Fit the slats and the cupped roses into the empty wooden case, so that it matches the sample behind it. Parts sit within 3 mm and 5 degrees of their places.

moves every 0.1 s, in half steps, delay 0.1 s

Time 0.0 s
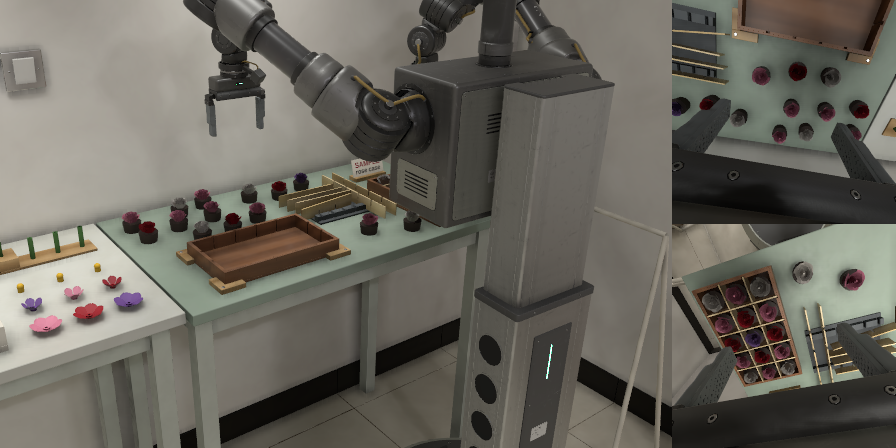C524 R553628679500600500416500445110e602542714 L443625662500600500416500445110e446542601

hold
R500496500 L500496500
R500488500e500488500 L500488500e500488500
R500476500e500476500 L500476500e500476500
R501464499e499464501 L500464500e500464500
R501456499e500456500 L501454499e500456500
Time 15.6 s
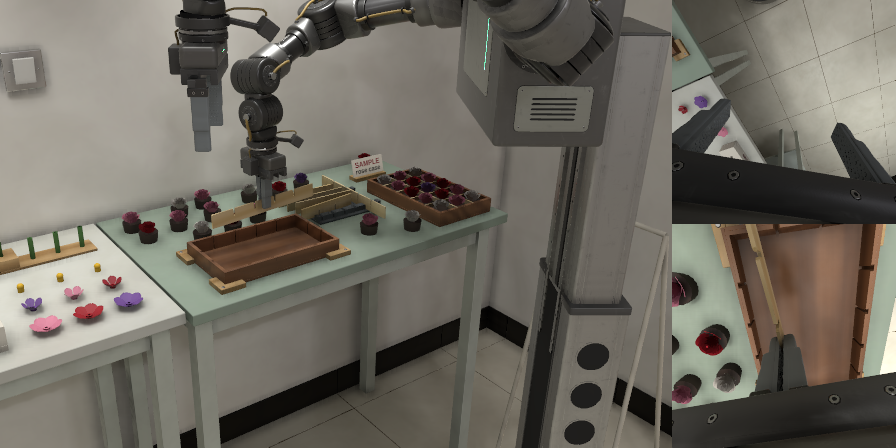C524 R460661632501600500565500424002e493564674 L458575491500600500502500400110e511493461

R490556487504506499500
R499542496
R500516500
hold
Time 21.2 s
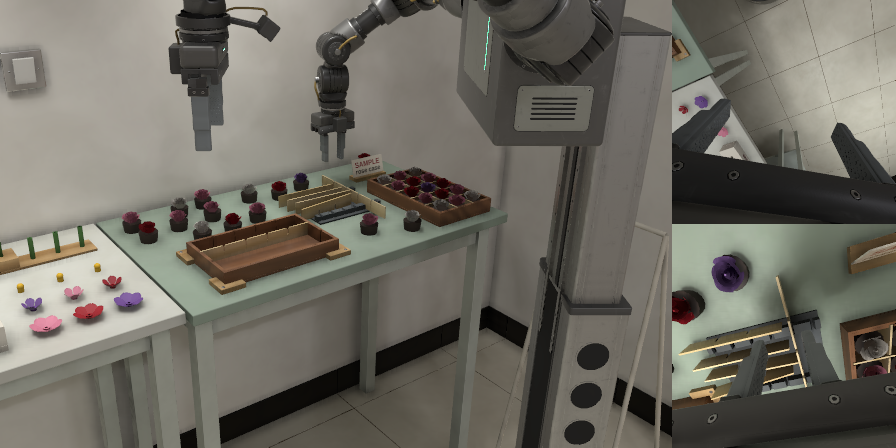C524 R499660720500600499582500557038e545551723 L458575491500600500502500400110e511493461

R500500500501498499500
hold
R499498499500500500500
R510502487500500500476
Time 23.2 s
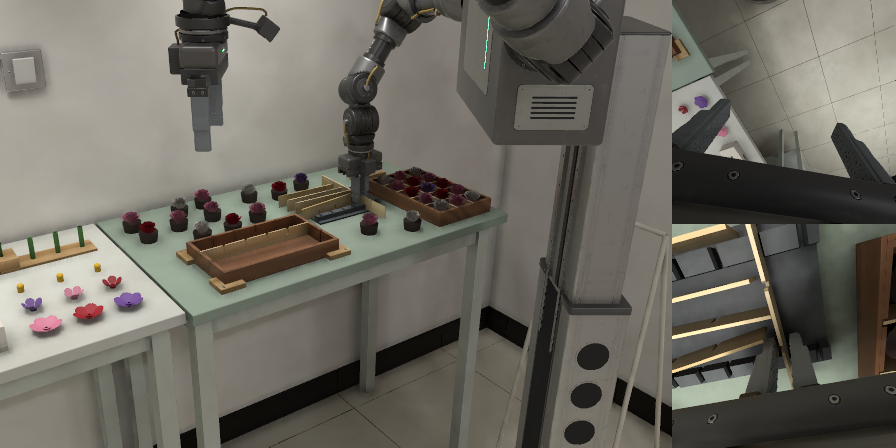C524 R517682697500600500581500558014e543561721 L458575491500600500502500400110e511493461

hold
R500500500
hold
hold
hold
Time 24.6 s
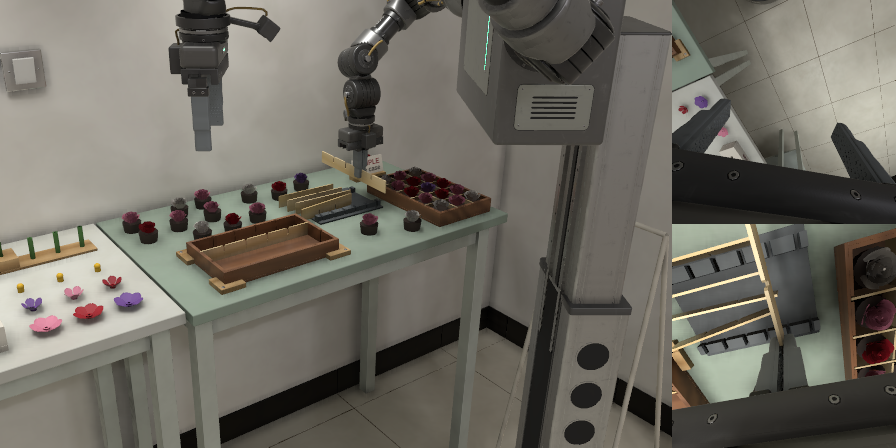C524 R516662695500600500583500556002e551552725 L458575491500600500502500400110e511493461

R449490427501540499500
R444498423500540500500e411514460
R446500421500540500500e411508457
R446500421500540500500e413508454
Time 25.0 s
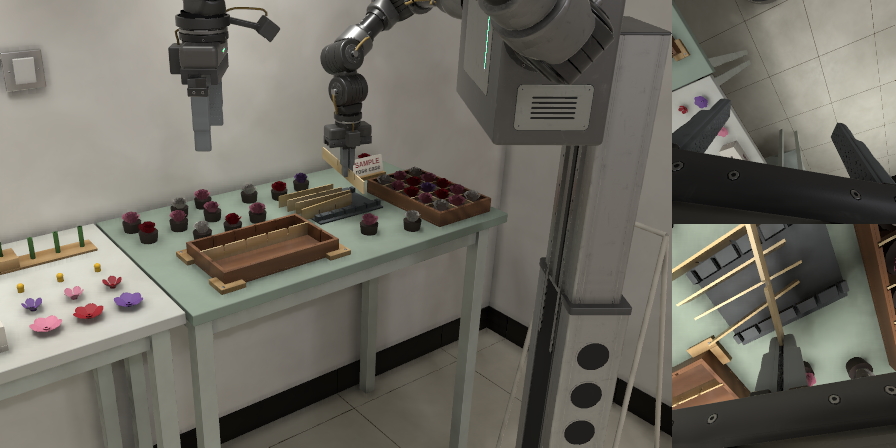C524 R507659682500600500594500533002e538554720 L458575491500600500502500400110e511493461

R449500421500540500500
R447500423500540500500
R446500421500542500500
R447500423500542500500
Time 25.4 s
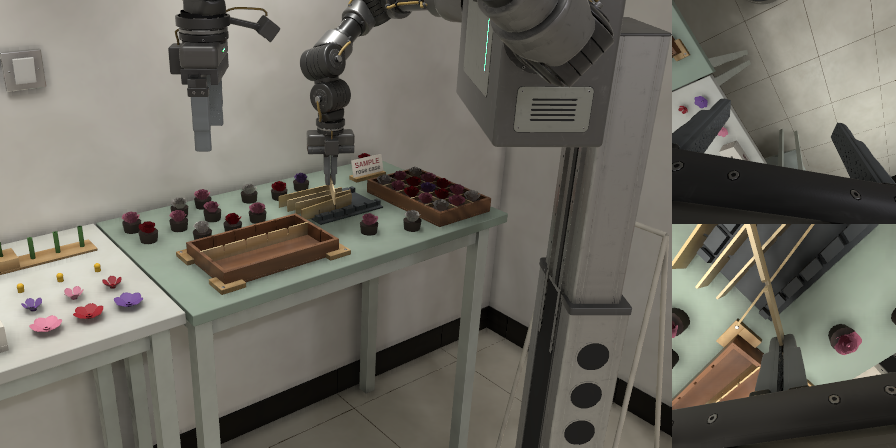C524 R496659667500600500600500507002e522556711 L458575491500600500502500400110e511493461

R446500421500542500500
R447500423500540500500
R449500421500540500500
R450500423500540500500
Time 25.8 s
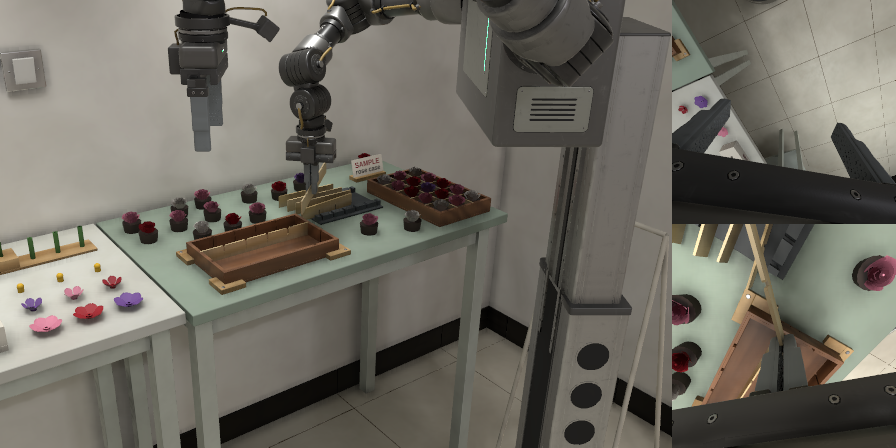C524 R485659652500600500598500479002e509559699 L458575491500600500502500400110e511493461

R449498421500542500500
R446498421501542501500e450508423
R446500421501540501500e454508421
R446500424500540503500e460506424
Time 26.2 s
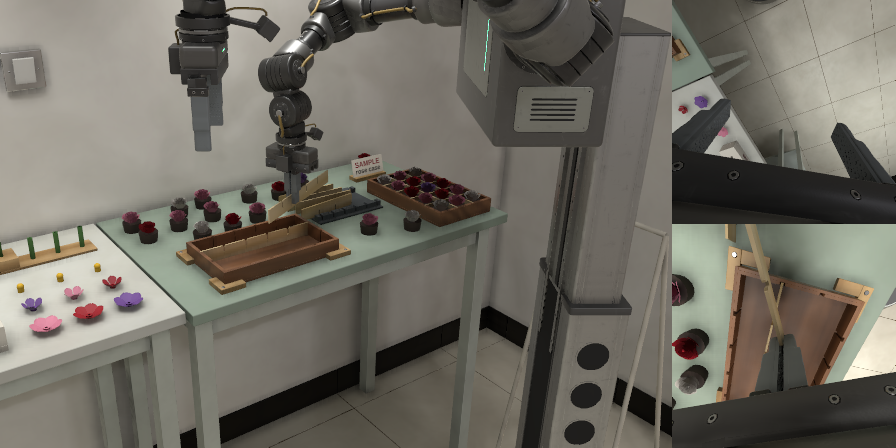C524 R475659637501600500588499453002e498561685 L458575491500600500502500400110e511493461

R447500423499540501500
R449500424499540501500
R451506427500540500500
R460520441501532499500
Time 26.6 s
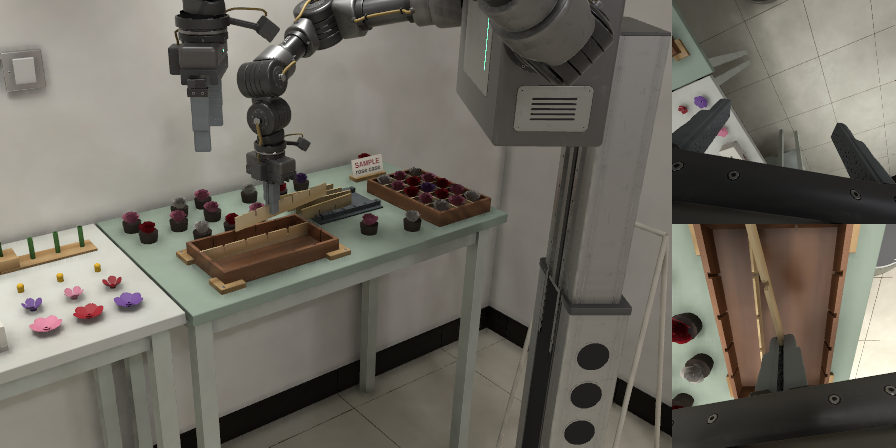C524 R465659622500600500572500431002e491563670 L458575491500600500502500400110e511493461

R470538456501524499500
R484550476501512499500
R493554490
R499538499501500499500
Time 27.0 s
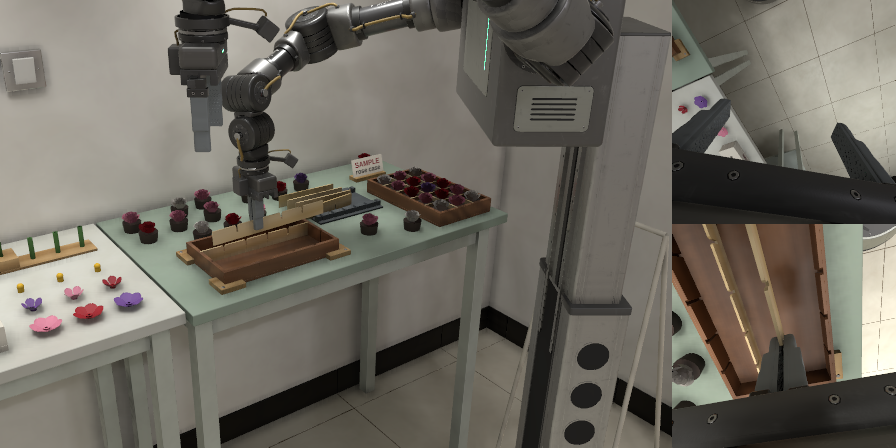C524 R458665613502600501559500419002e488569657 L458576491500600500502500400110e511493461

hold
hold
hold
hold
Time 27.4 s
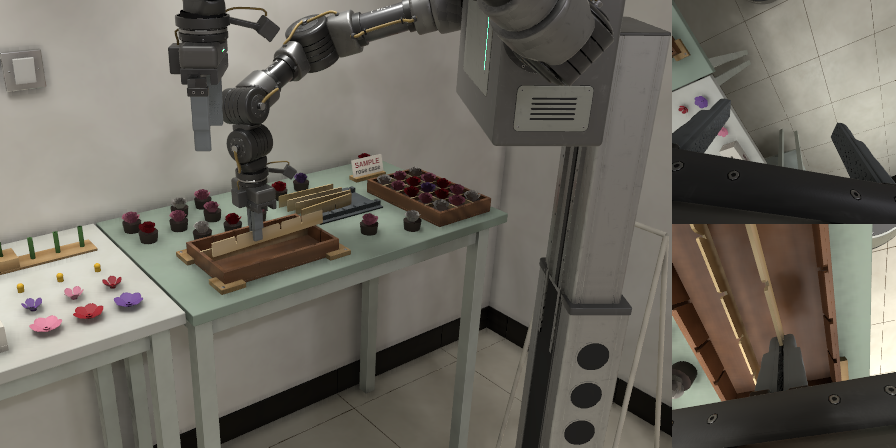C524 R458670612502600501559500419002e488572654 L458575491500600500502500400110e511493461

R500510500
R500520500
R497520497
R494510497
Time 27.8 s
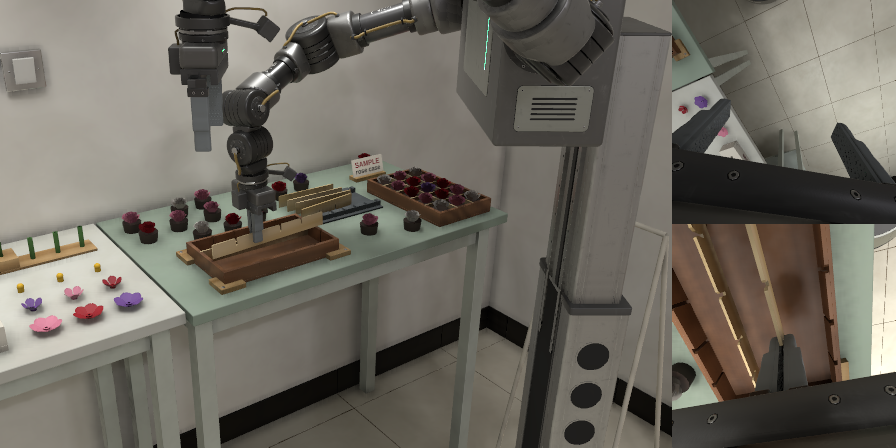C524 R458672612502600501559500419002e488573653 L458575491500600500502500400110e511493461

R496504496500500503500
R500504497499500504500
R501504499
R500506500497500503500
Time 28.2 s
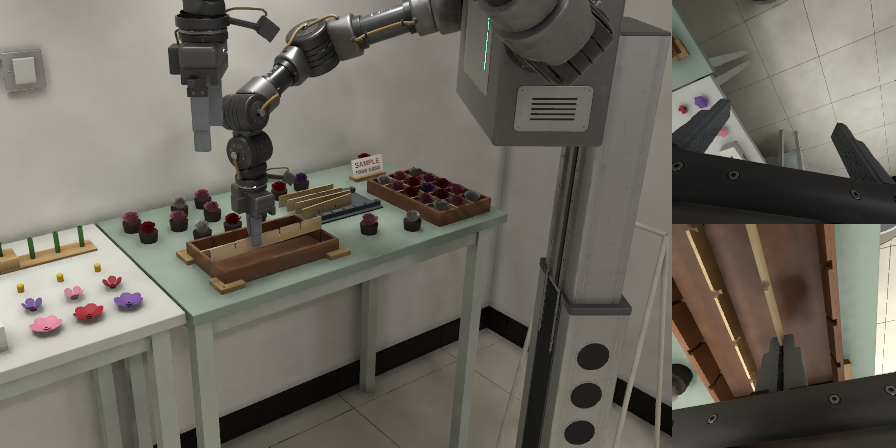C524 R457674612501600501559501419002e489574653 L458575491500600500502500400110e511493461

R500512500
R501518501
R501524501
R501528501
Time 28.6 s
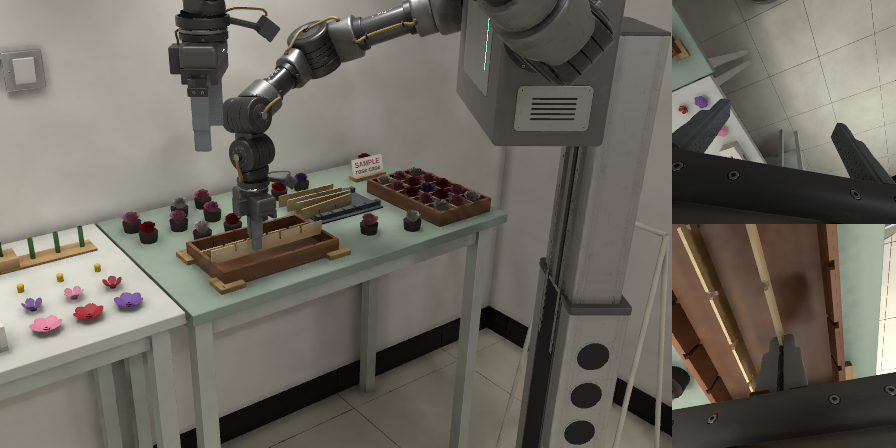C524 R457676612500600500559500419002e489575653 L458575491500600500502500400110e511493461

R501528501
R500522500
R500512500
hold
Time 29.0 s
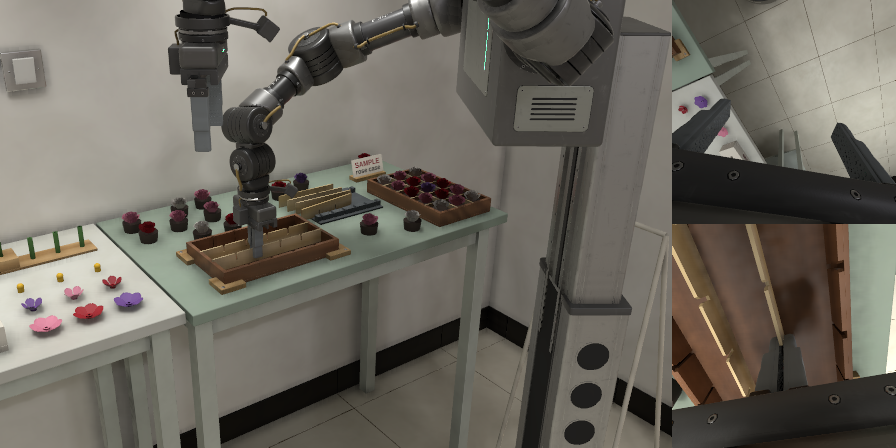C524 R457681612500600500559500419002e490579652 L458575491500600500502500400110e511493461

hold
R501502501500500500512
hold
hold
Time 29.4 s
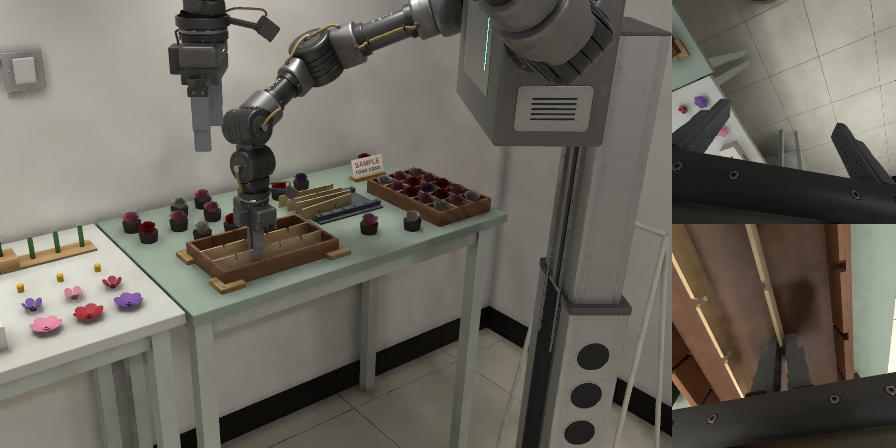C524 R457682612500600500559500419014e490579651 L458575491500600500502500400110e511493461

hold
R500494500
R501466499e492472511
R501432501500500500517
R507408516
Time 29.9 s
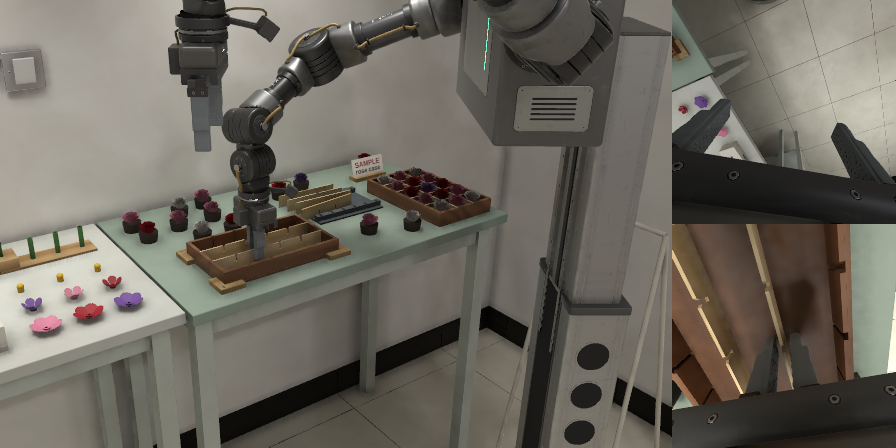C524 R458680612500600500559500419014e490578652 L458575491500600500502500400110e511493461

R519406535
R536430563499498499500
R549460587499496499500
R559486603499494499500e539482606
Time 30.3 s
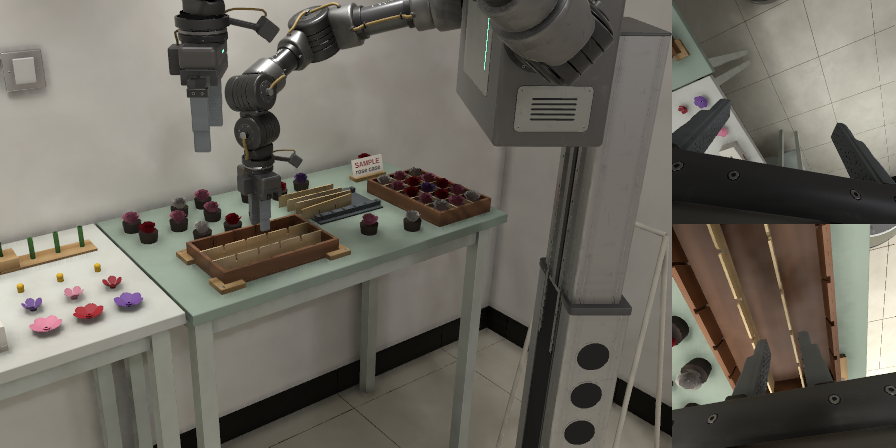C524 R461663618499600500559500419031e490567664 L458576491500600500502500400110e511493461

R560496604501494499500
R560498604
R560498601500496500500
R560498601500496500500
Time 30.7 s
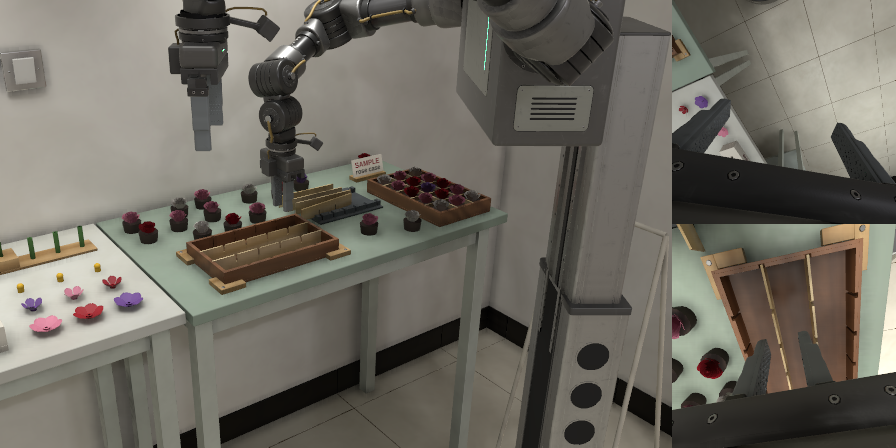C524 R472661638500600500562500422031e499564684 L458575491500600500502500400110e511493461

R559500603500496500500
R559500603499496499500e573478583
R559498606499496499500e580476581
R559496603501494499500
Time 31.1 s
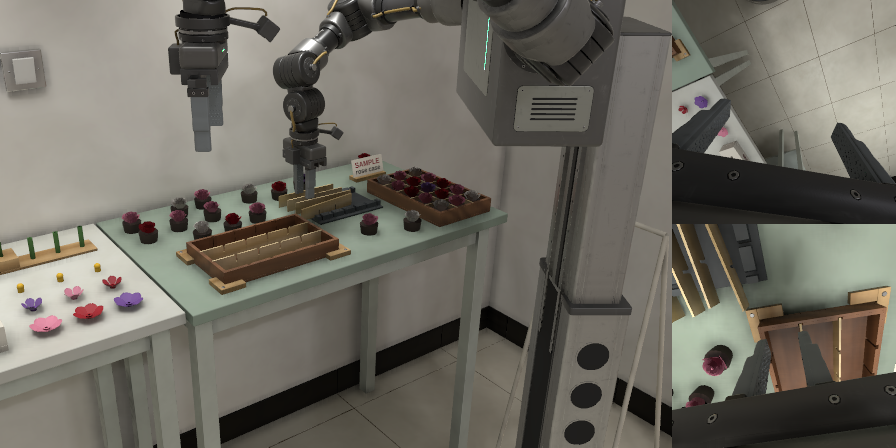C524 R484661657499600500564500423031e513562702 L458575491500600500502500400110e511493461

R559498603
R562498603500496500500
R559498600500496500500
R550498586500496500500
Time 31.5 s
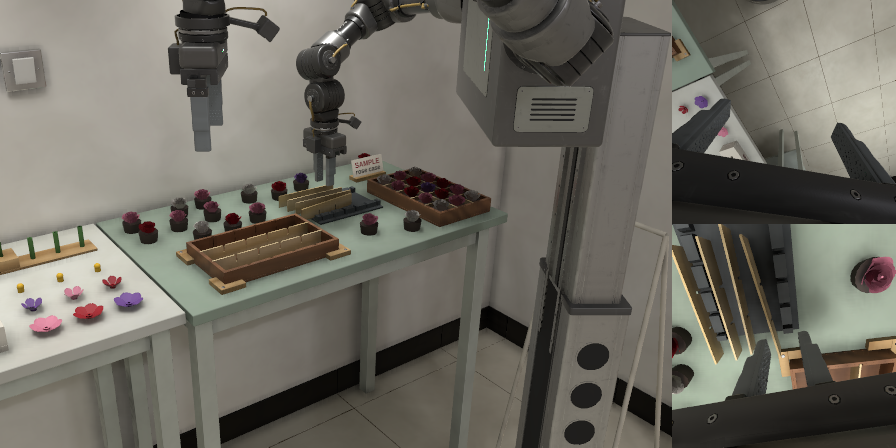C524 R496661677500600500566500425031e530558716 L458575491500600500502500400110e511493461

R539500569
R522500541
R509500514
hold
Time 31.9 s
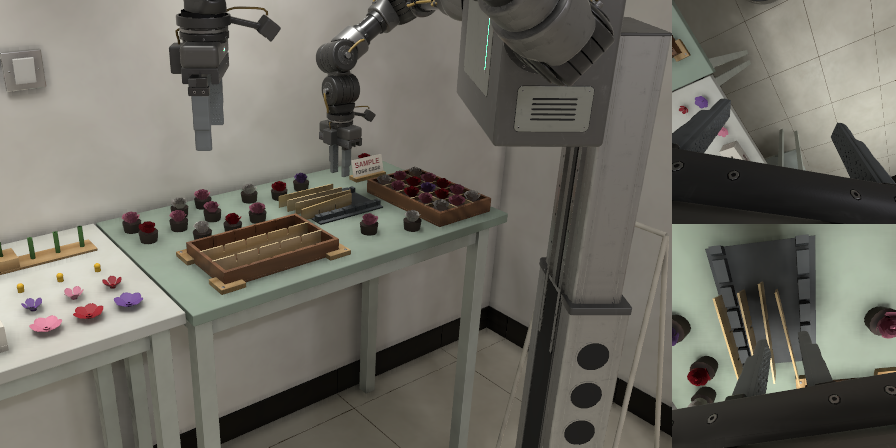C524 R504660691500600500568500426031e543555722 L458575491500600500502500400110e511493461

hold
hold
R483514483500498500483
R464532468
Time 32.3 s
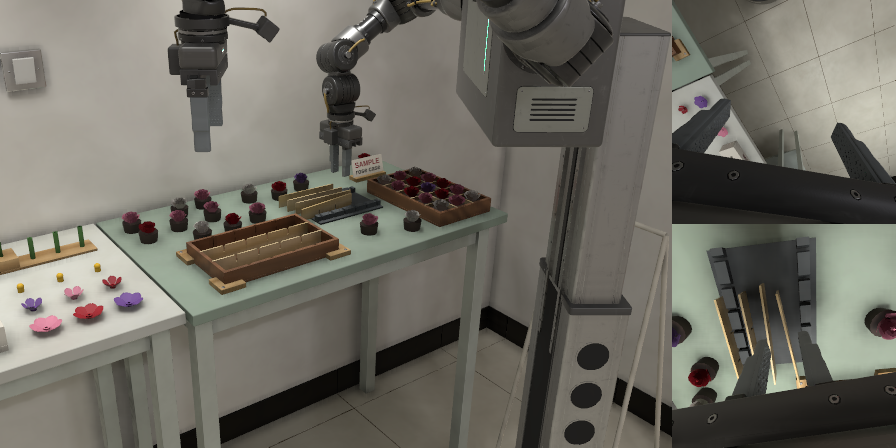C524 R504660691500600500568500426031e543555722 L458576491500600500502500400110e511493461

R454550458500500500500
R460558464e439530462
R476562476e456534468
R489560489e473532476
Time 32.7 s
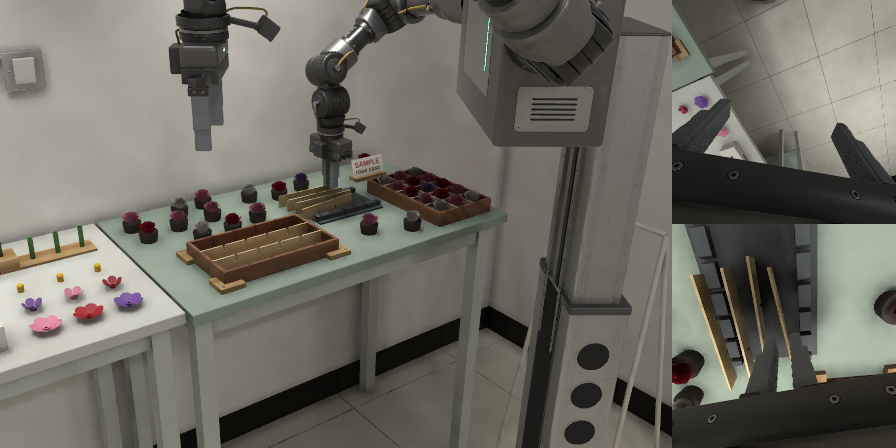C524 R497669685500600500568500427014e533561717 L458575491500600500502500400110e511493461

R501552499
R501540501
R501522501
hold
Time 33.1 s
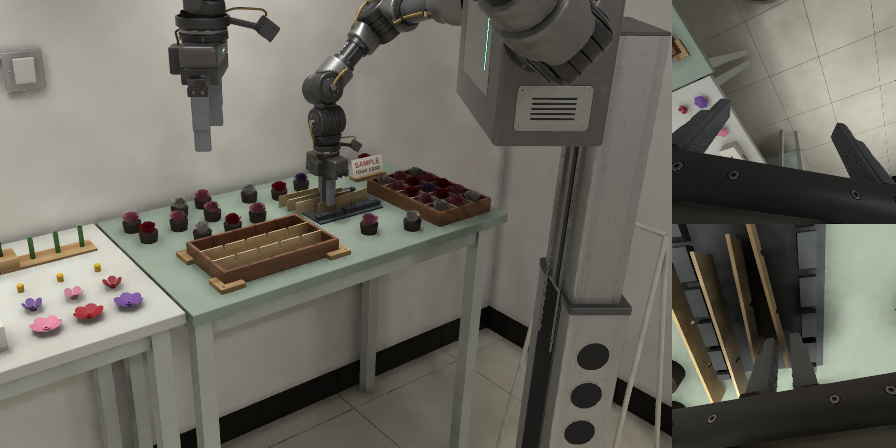C524 R496679684500600500568500427014e529566713 L458575491500600500502500400110e511493461

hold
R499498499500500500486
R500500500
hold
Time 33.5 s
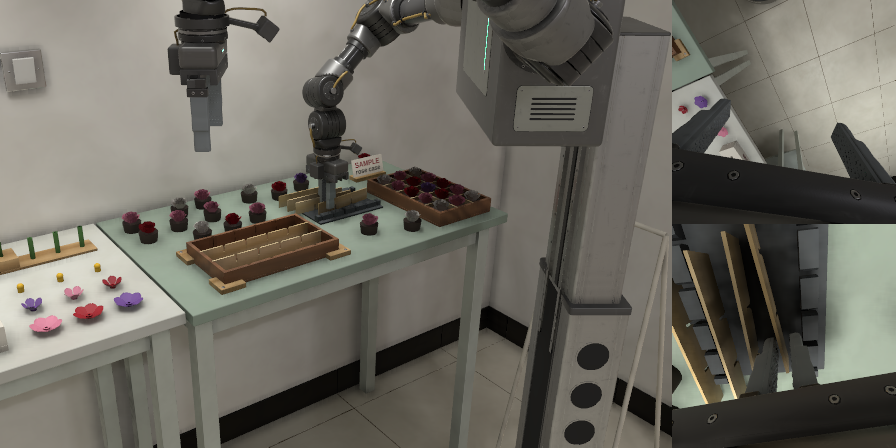C524 R495680684500600500568500427014e529567713 L458576491500600500502500400110e511493461

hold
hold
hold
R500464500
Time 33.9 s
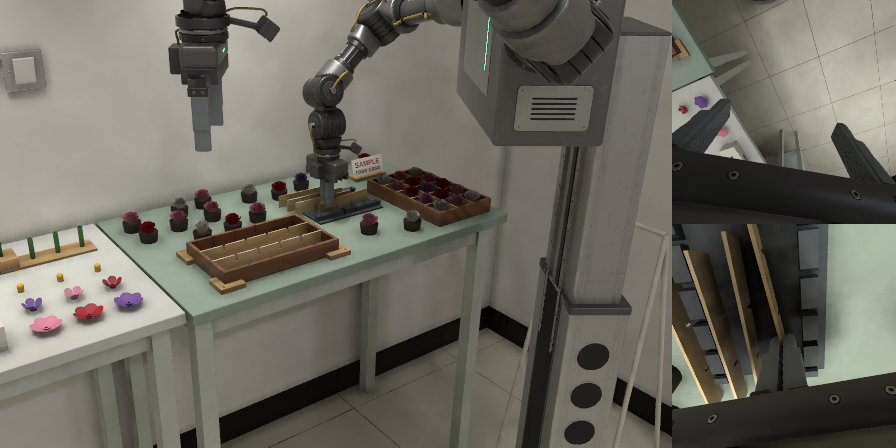C524 R496680684500600500568500427002e529567713 L458575491500600500502500400110e511493461

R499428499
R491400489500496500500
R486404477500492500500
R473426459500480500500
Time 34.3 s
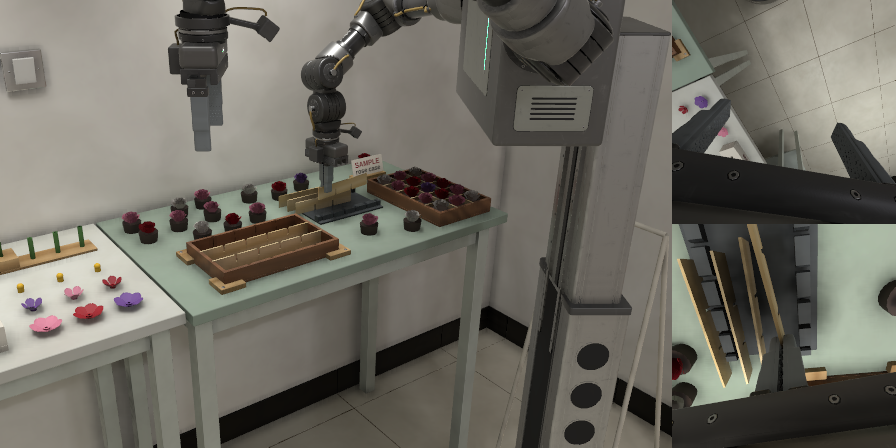C524 R495667682500600500569500428002e531562715 L458575491500600500502500400110e511493461

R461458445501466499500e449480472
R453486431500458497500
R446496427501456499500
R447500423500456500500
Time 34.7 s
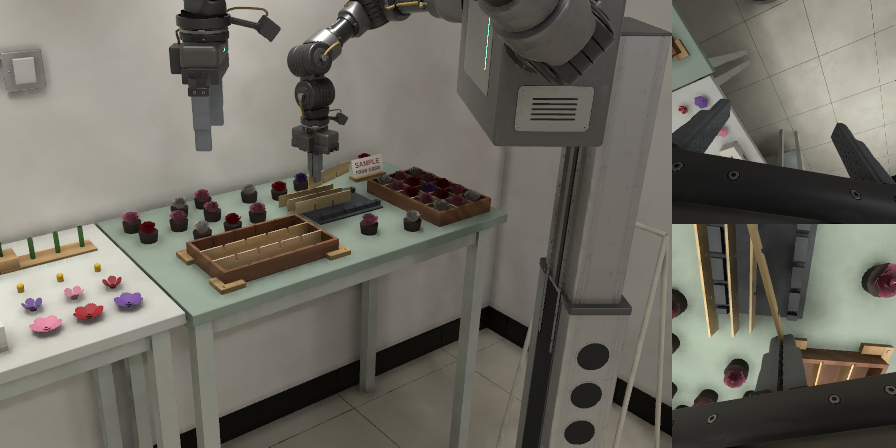C524 R487659672500600500583500444002e523557711 L458575491500600500502500400110e511493461

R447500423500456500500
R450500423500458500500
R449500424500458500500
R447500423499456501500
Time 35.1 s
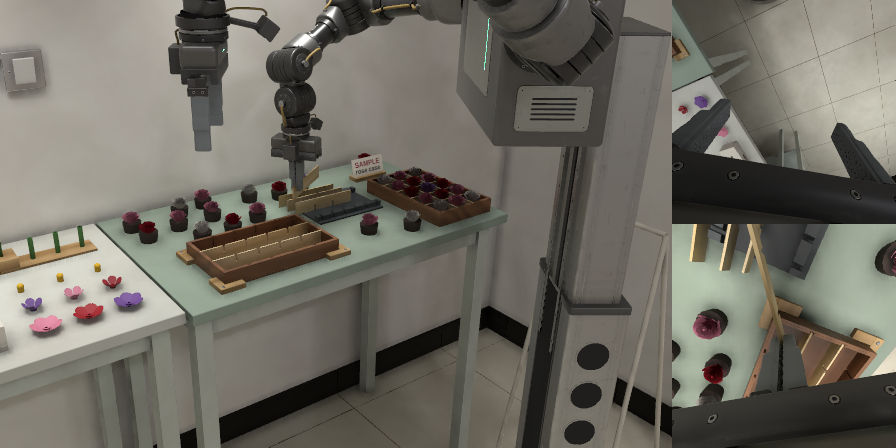C524 R477659657500600500596500471002e510559700 L458575491500600500502500400110e511493461

R446500424499456501500
R447500423500458500500e447494425
R447498423500458500500
R447498423500456500500
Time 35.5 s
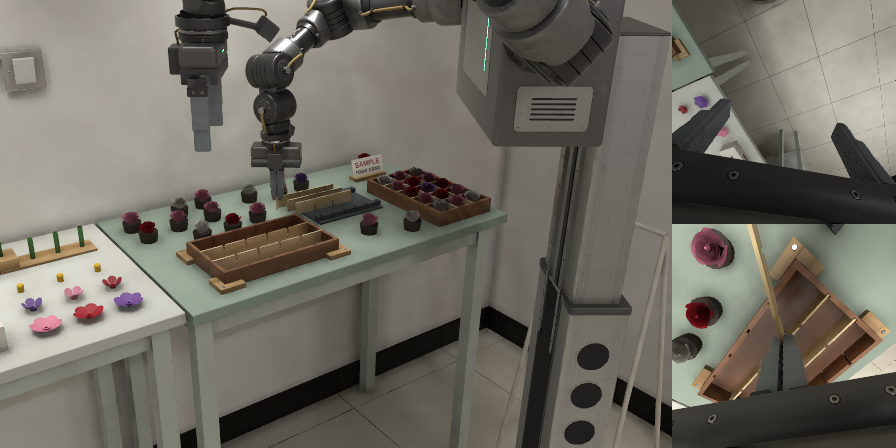C524 R466659642501600500600499499002e499559686 L458575491500600500502500400110e511493461

R449498424501456501500
R447500423500456503500
R449500424499458501500
R449500424500458500500
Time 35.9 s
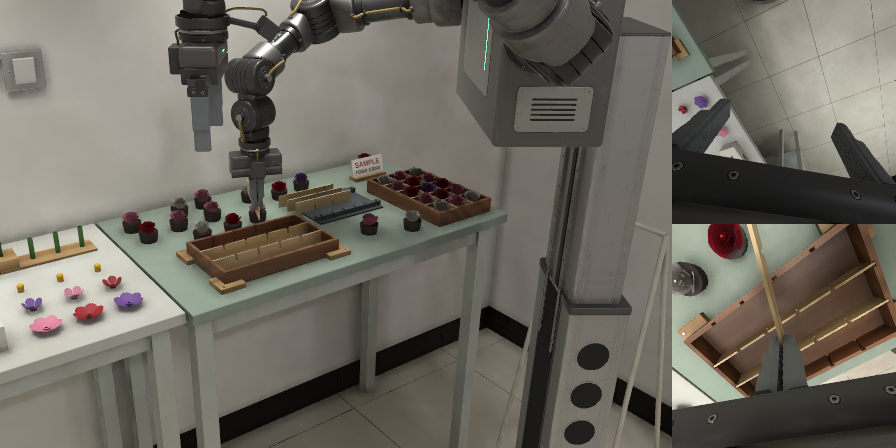C524 R456659627500600500596500529002e490559670 L458575491500600500502500400110e511493461

R449502427500458500500
R454512435501460501500
R464524448503466503500
R477542466504480504500
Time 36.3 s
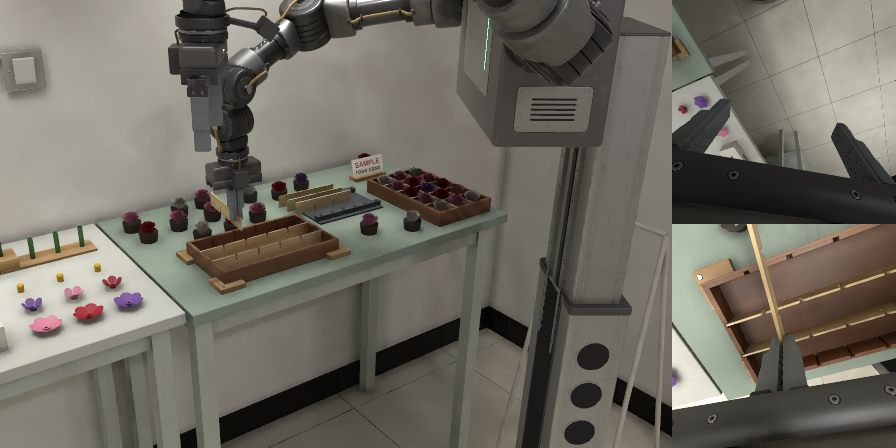C524 R447660615500600500586500551002e485560652 L458575491500600500502500400110e511493461

R484552482506492506500
R493540496
R496518499503500503500
hold
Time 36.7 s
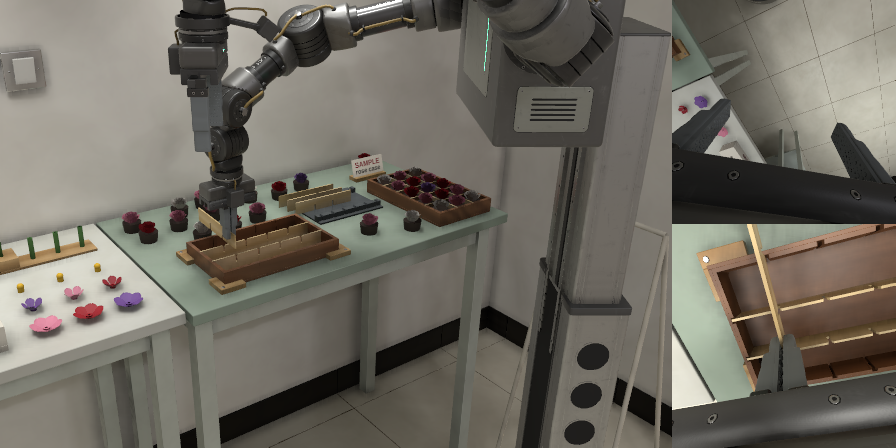C524 R443669610498600503581500559002e484566641 L458575491500600500502500400110e511493461

hold
R503498500
hold
hold
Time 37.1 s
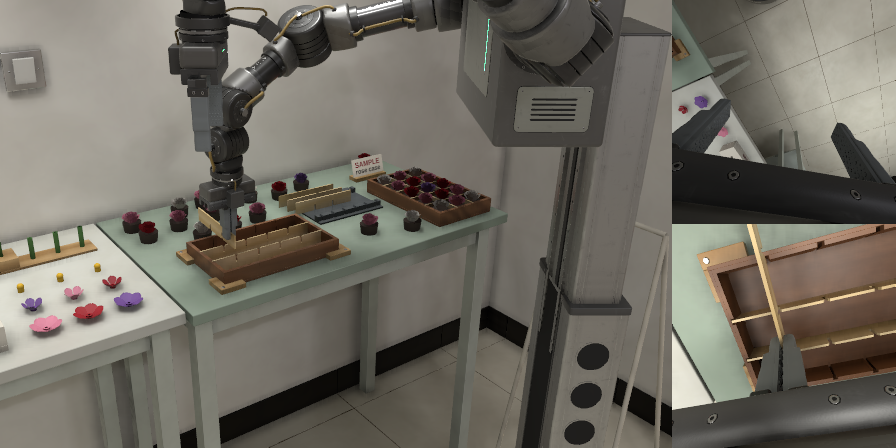C524 R443669610497600504581500559002e484566640 L458575491500600500502500400110e511493461

R501510499
R503520497
R506520494
R504510493497500500500
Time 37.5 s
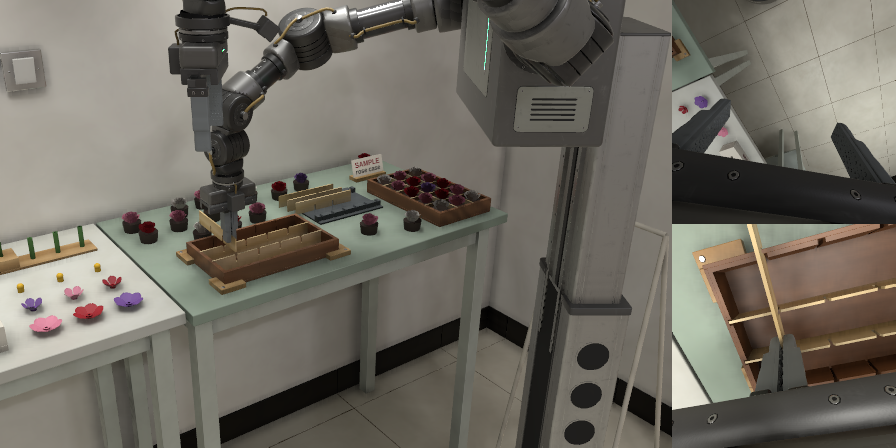C524 R444671610498600504581500559002e485567640 L458575491500600500502500400110e511493461

R503504494496500499500
R501506499493500496500
R501508501494500494500
R500508503494500494500
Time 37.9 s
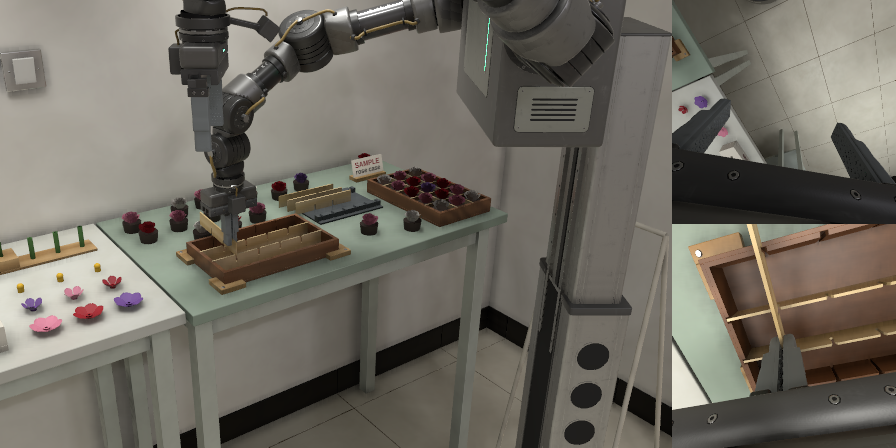C524 R444672609498600502581500559002e485568639 L458575491500600500502500400110e511493461

R499512501
R499518501
R500526500
R500530500
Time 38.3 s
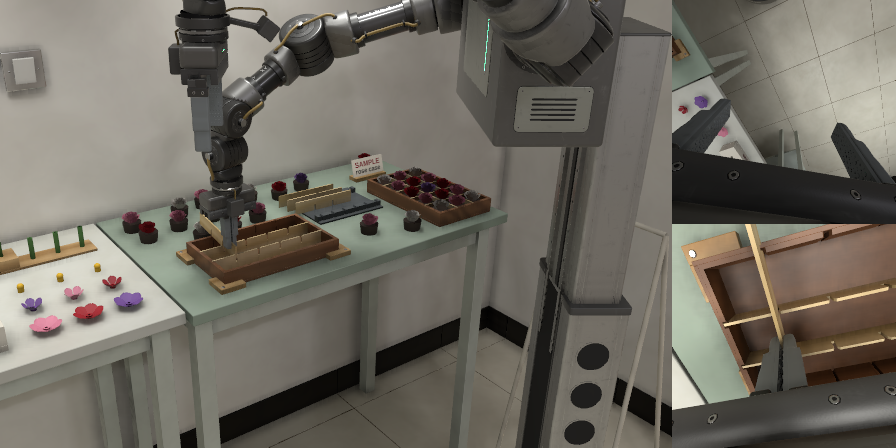C524 R444674610500600501581500559002e485570638 L458575491500600500502500400110e511493461

R500530500
R501524499
R501522501
R501520501
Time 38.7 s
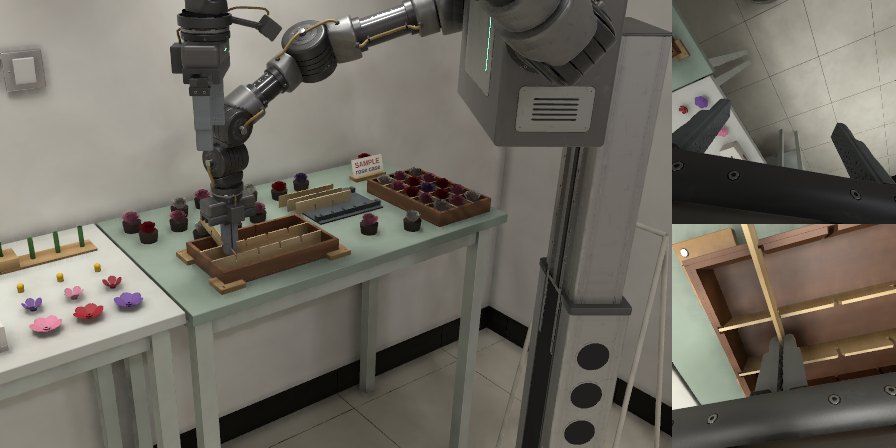C524 R444678610499600501581500559002e486573636 L459575491500600500502500400110e511493461

hold
hold
R501500501
R501482501
